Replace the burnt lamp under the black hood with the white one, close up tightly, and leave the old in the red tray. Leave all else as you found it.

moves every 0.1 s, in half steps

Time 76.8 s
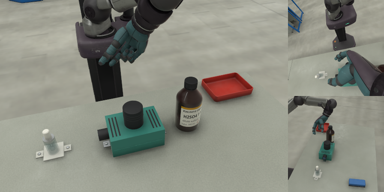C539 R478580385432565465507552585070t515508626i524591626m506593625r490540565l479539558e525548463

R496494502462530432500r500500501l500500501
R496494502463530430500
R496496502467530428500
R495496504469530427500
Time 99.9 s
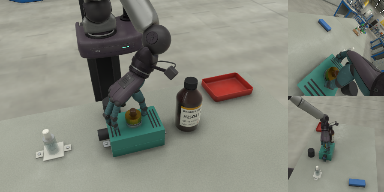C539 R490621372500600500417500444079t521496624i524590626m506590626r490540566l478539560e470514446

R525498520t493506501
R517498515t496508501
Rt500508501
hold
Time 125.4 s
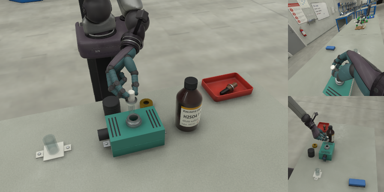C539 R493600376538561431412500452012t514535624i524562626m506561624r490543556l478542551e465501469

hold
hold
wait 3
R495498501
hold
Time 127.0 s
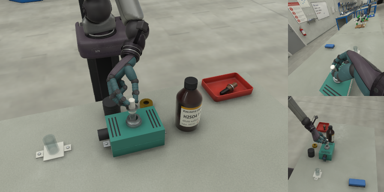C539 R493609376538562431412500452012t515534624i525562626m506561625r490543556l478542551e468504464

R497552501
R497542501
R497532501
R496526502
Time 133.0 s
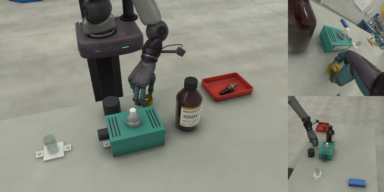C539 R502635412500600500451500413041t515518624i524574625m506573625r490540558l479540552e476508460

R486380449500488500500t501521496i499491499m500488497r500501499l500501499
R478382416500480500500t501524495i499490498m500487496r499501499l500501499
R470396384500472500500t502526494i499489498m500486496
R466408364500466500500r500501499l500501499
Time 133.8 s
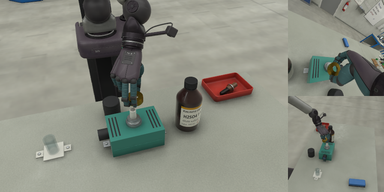C539 R494608379500600501477501403040t515518624i524574625m506573626r490543556l478542551e459502465

R485522456
R493536481
R497530493
hold
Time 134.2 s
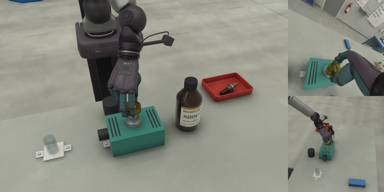C539 R493613374500600500480500402040t515518624i524574625m506573626r490543556l478542551e459504460

hold
hold
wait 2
R496502502
R496506502
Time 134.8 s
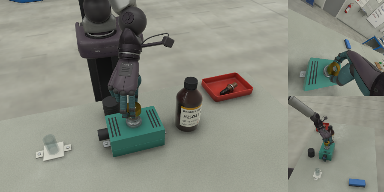C539 R493613374500600500480500402040t515518624i524574625m506573626r490543556l478542551e459505459

R496510502
R499512502
R499512502
R499512502
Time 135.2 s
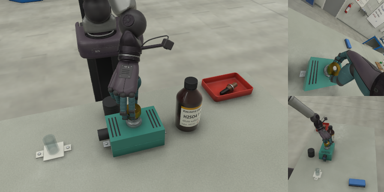C539 R493615375500600500480500402040t515518624i524574625m506573626r490543556l478542551e460505458

R497512501
R497512501
R499512502
R499512502
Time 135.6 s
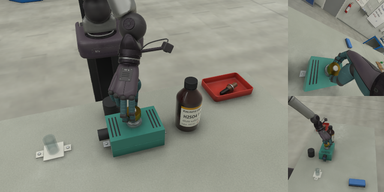C539 R493617374500600500480500402040t515518624i524574625m506573626r490543556l478542551e461506457

R499512502
R499512502
R497512501
R497512501t503526494i498488497m500485495
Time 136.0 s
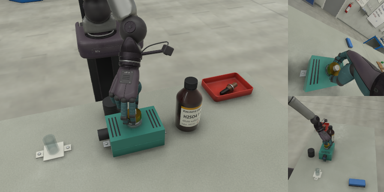C539 R493620374500600500480500402040t515518624i524574625m506573626r490543556l478542551e461507456

R496514502
R498514503
R498498503
hold
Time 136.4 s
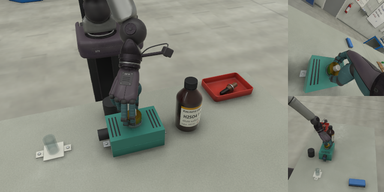C539 R493621374500600500480500402040t516518624i524574625m506573625r490543556l478542551e462507455

hold
hold
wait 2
R498496503500516500500
R498496503500534500500
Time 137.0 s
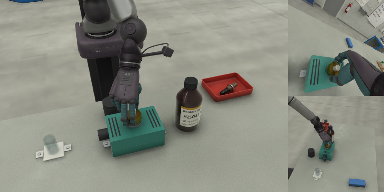C539 R493620374500600500479500402040t516518624i524574625m506573625r490543556l478542551e462507456

R498496503500566500500
R498496503500596500500t500526494
R499496502500622500500
R499496502500638500500
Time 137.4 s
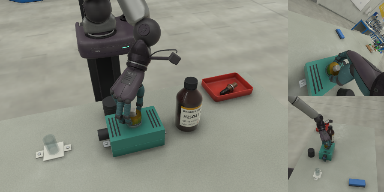C539 R493620374501600500440500420040t516518625i524574625m506573625r490543556l478542551e468510452

R498496503500644500500
R498496503502644501500e563570435
R498496503502638501500
R498496503502626501500
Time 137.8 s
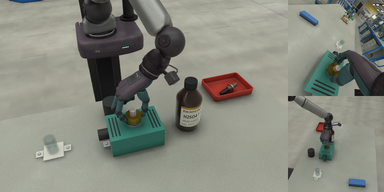C539 R493620374501600499401501483040t514517625i524573625m506573625r490543556l478542551e477520442

R498494503502590501500
R498494503502552501500
Rt503527493i498490498m500486495
hold
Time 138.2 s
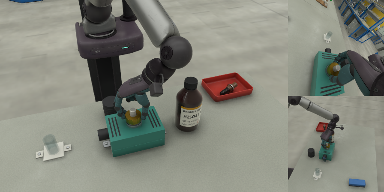C539 R493620374500600500402500522040t514517625i524573625m506573625r490543556l478542551e480526437

hold
hold
R497498501
hold
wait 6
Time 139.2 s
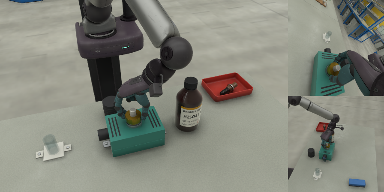C539 R493620375500600500403500523041t515517624i523574625m506573625r490543556l478542551e480526437

Rt502525494m500487496
Rt501512498i499495499m500494498
R497496501500502500500t500499500i500501500m500501500
Rt500498500i500503500m500502500
R492496498t500496500i500504500m500504500
R473498483498492499500t500490499i500512500m500512499r500499502l500499502
R450500467498482499500t500486499i500513500m500515499r500499504l500499503
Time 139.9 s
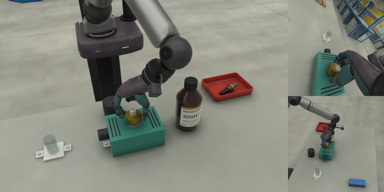C539 R493620374500600500403500523052t515512624i523579625m506578625r490543556l478542551e480526436

R434500469500476500500t500491500m500511500r500497505l501498506
R429500482500474500500t500497500r500499506l500499504
R435500503500472500500r500500504l500500503
R443502517500472500500t499506500r500501503l500500502
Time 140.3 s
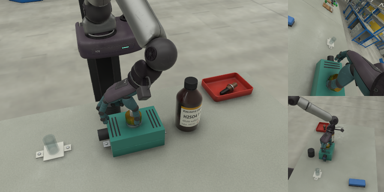C539 R483620370500600500401500510075t520499624i523589625m507589625r490541563l478540556e475524437

R456502530500472500500t494507501r500500502
R473504540500472500500t490507501l501500502
R496504545502470501500r500499501
R518504544502470501500t484500500r500499501l500500501
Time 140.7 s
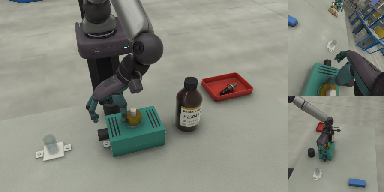C539 R477620373500600499400500499064t524510625i523589625m507589625r490541565l478540558e471518442

R540504531502470501500t487494499l500499501
R551504517500470500500t491490499r500500501
R556502497500470500500t497487499
R551500477500472500500t502487499
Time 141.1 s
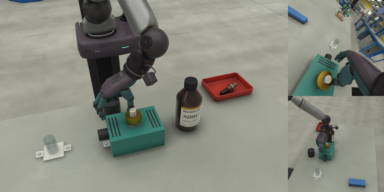C539 R483621377500600500402500481065t505509624i523589625m507589625r490540566l478539560e472516445

R540500461500472500500t506490499e519514488
R527498448498472499500t510493500
R507498443498474499500t512498501
R488498443498474499500t513502501
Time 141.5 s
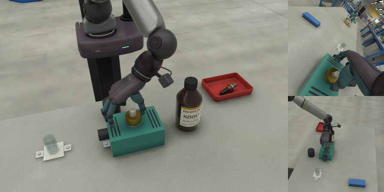C539 R489621371500600500406500466079t509495623i523589625m507589625r490540566l478539560e474518443

R467498454500474500500t511506501
R456498468500474500500t505509501
R452498490500472500500t499510501
R454498510500472500500t494510501
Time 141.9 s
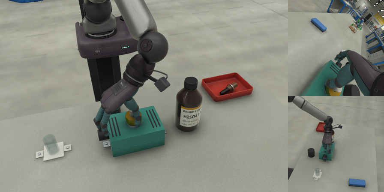C539 R484621364500600500411501454074t526500624i523589625m507589625r490540566l478539560e470518442

R466498526499472502500
R478500540500472500500t489505500
R502502546500470500500t487498500
R522502544500470500500t485493499
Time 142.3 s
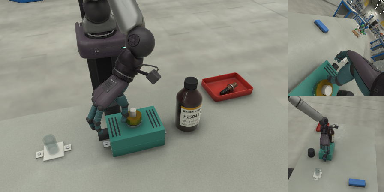C539 R479620368500600500419500442058t521516624i523589625m507589625r490540566l478539560e467513447

R543502533500470500500t488488500
R556502520500470500500t492485500
R559502499500472500500t499486500
R556500481500472500500t505490500
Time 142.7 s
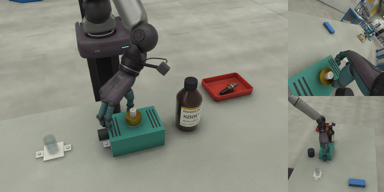C539 R486621372500600500429500430070t504504623i523589625m507589625r490540566l478539560e467511449

R547498465498472499500t508494500
R533498454498474499500t511499501
R512498446498474499500t513503501
R491498445498474499500t511507501
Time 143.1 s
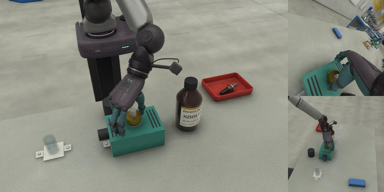C539 R493621366500600500440500420081t514494623i523589625m507589625r490540566l478539560e468513447

R473498456500474500500t505510501
R459498471500472500500t499511501
R456498492500472500500t493510500
R456498511500472500500t492509500e473482521
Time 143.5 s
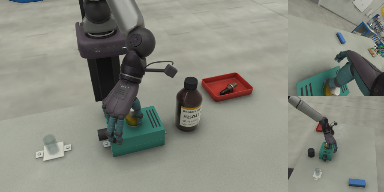C539 R489621360500600500452500412070t530504624i523589625m507589625r490540566l478539560e464514445

R463500529500472500500t487504500
R479502546500470500500t487496501
R503502553500470500500t484490500
R523502558500470500500t487485500
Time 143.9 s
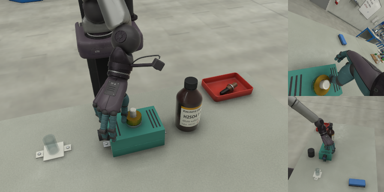C539 R484620363500600500463500407056t517519624i523589625m507589625r490540566l478539560e460510450

R547502557500470500500t493483500
R558502554500474500500t499487500
R549500542500480500500t503492500
R529500529t506500500
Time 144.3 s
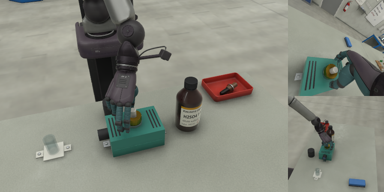C539 R491621372500600500477500403073t507501624i523589625m507589625r490540566l478539560e461508454

Rt507504501
R504498509
hold
hold
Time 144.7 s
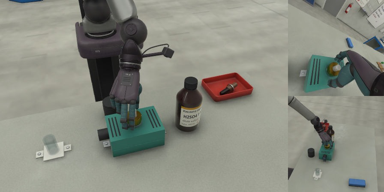C539 R494621374500600500481500402070t515504625i523589625m507589625r490540566l478539560e461507455

hold
R499500502t500503500i500494501m500495500
R499504502
Rt500503500m500495500
R499504502t500503500i500497500m500495500
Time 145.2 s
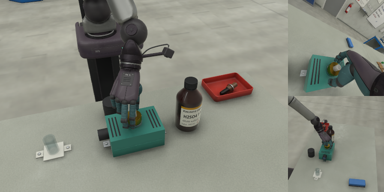C539 R494621374500600500481500402063t515506625i523584626m506585625r490540566l478539560e461507455

Rt500503500i500497500m500495500
Rt500503500i500497500m500495500
Rt500504500i500496500m500495500
Rt500504500i500495500m500495500
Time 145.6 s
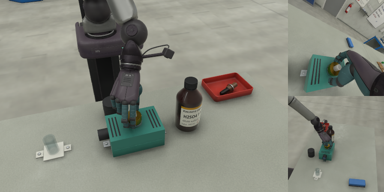C539 R494622374500600500481500402055t515510625i523580626m506579625r490540566l478539560e462507455

Rt500504500i500494500m500495500
Rt500504500i500494500m500498500
Rt500504500i500498500m500500499
Rt500504500
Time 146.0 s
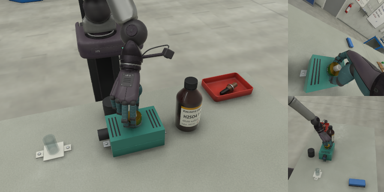C539 R494622374500600500481500402047t515514625i524576626m506576626r490540566l478539560e462507454

Rt500505500
Rt500505499i500499499
Rt500501499i500497499
Rt501509499i500492499m500496500r500500499l501500499
Rt502519497i499487498m500491498r500500497l501500497
Rt502526494i499484497m499488497
Ri498485497r500500497
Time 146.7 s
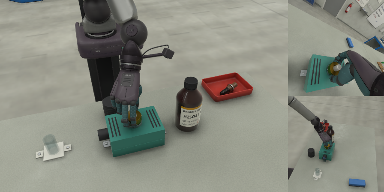C539 R494622374500600500481500402041t515519624i524575626m506575625r490540564l479539557e462507455

Rt502526493i498484496m500488496r500500497l501500497
R499498502500506500500m500488497
R499498502500530500500r500500497
R499498502500558500500i498484497r500500497l500500498
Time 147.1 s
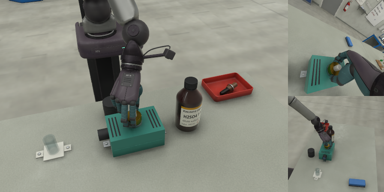C539 R494622374500600500477500403040t514519624i524575625m506575625r490540561l480539555e462508454

R497498501500582500500
R497498501500594500500
R496498502500598500500t507526494r500501498l500501498
R496498502500596500500e552536464
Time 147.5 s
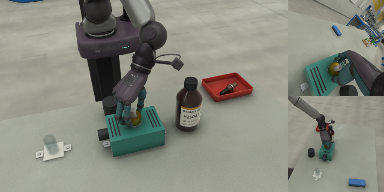C539 R494622374500600500437500422040t509519624i525573626m506575625r491540558l479539553e468511450

R495498504500588500500t511526493
R498498503502574501500r499501499l500501499
R498498503502552501500
hold
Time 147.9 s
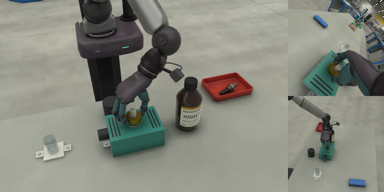C539 R494622374500600500410500456040t512519624i525574626m506575625r490541557l478541551e475516445

R498498503t509527493r500502499l500501500
hold
hold
Rt511527493i496484496
hold
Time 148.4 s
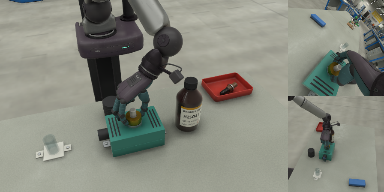C539 R494622374500600500409500459040t512519624i525574626m506575625r490543556l478542551e475517445

hold
Rt506514498i498492499m500494499
R498498503500500500500t499500500i501500500m500499500
Rt499498500i500502500m500502500
R499498502500498500500t500496500i500504500m500504500
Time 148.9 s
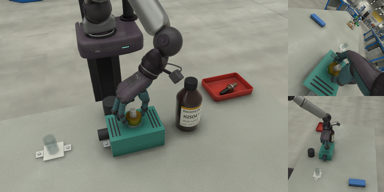C539 R494622374500600500409500459043t511517624i526575626m506576625r490543556l478542551e475517445

Rt501490500i499510500m500510500r500499502l500499501
R497492501t502479500i499523499m500522500r500497503l500500503
R497478501t502482500i498520499m500517500r500498506l500499503
R496462502498502499500t502489500i499511499r500499504l501498506
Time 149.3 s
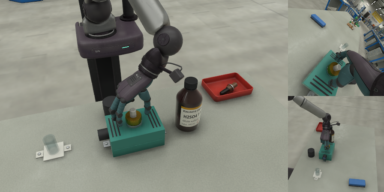C539 R494621374500600500409500458073t513503625i525592626m506591626r490541558l478541553e475516445

R493440512492506498500r500500503
R483430527484508495500i500499500r500500502l500500503
R468454560466514491500t501500500r500500502l500500502
R454490591449520488500r500500502
